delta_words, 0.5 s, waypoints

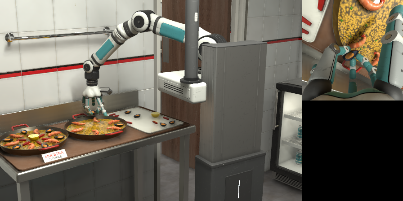R -317 627 2124, -1 100 3, -91 0 -41, 23, tips 0 -22 147, 109 -36 133, 10 13 147, -12 17 147, -106 -34 134. Base. Camera 705, 0 26 97, 100 0 0

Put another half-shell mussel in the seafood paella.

R left 43 down 8 near 24 ccw 13 close 15t500503499i500500500m500500499r501497499l500500500 B500499500
